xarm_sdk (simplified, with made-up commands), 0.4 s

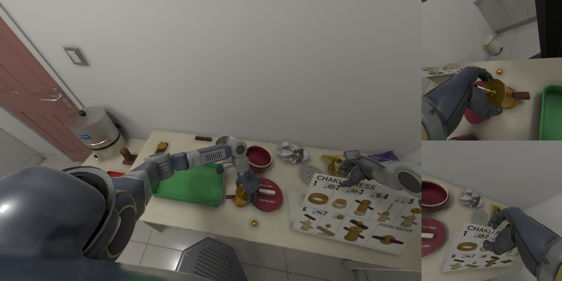R 473 -325 313, 0 0 -100, 98 -21 0, 36, tips 15 21 124, 24 72 125, 6 72 125, -10 40 66, -21 39 59. L 394 -31 105, 0 0 -100, 59 81 0, 66, tips 15 -7 124, 24 -87 125, 6 -87 125, -10 -43 56, -22 -42 51. Base. Head 20 49. Camera 107 26 761, 62 23 -75, 35 -94 0
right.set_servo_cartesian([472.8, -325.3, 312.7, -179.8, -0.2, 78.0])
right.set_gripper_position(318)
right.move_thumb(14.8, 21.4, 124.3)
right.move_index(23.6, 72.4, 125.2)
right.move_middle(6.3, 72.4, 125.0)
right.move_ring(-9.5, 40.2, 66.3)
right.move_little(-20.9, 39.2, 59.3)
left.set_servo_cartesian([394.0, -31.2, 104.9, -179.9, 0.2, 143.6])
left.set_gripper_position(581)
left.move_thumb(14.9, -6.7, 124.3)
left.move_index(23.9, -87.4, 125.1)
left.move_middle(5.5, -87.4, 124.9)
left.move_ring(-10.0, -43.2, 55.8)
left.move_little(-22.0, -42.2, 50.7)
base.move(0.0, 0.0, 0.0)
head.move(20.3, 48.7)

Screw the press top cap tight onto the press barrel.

right.set_servo_cartesian([473.0, -325.3, 312.7, -179.8, -0.1, 78.0])
right.move_thumb(14.9, 22.0, 124.2)
right.move_index(23.6, 72.3, 125.2)
right.move_middle(6.3, 72.3, 125.0)
right.move_ring(-9.6, 40.3, 66.2)
right.move_little(-20.6, 39.1, 59.4)
left.set_servo_cartesian([392.4, -30.6, 98.2, -179.7, 0.1, 106.9])
left.set_gripper_position(451)
left.move_thumb(18.8, -51.2, 113.3)
left.move_index(22.0, -62.7, 122.3)
left.move_middle(6.0, -64.8, 120.1)
left.move_ring(-10.1, -43.4, 55.7)
left.move_little(-21.6, -42.2, 50.6)
